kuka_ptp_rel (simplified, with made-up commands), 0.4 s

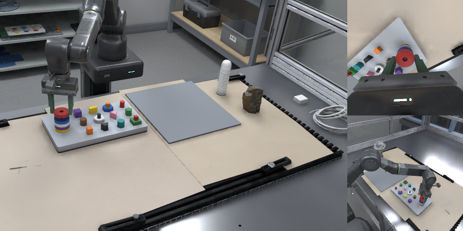R joints 32 59 41 0 79 -2, 616 -421 938, 1 0 -100, -50 -87 -1, 51. Torso joints 435. Base. Camera 1816 -758 1732, -70 47 -54, 49 86 10

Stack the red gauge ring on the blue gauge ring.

PTP_REL {A1 -0.01, A2 0.67, A3 0.67, A4 0.00, A5 -1.33, A6 0.00}
GRIP(40.8)
